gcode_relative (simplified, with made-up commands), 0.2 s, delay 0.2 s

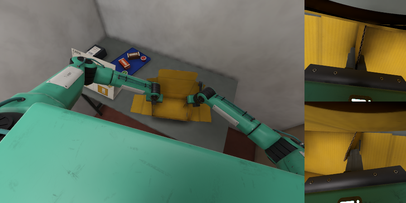R 591 -115 58, 24 26 -94, 36 -92 -16, 0. L 548 121 16, 15 2 -99, 14 -99 0, 2. Base. Camera 116 16 818, 47 14 -87, 27 -96 0

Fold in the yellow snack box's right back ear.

T1 G91 G1 X11.6 Y14.1 Z0.3 A-1.7 B-2.4 C-1.9 S0.0
T2 G91 G1 X0.1 Y0.3 Z-0.1 A0.0 B0.0 C0.0 S0.0
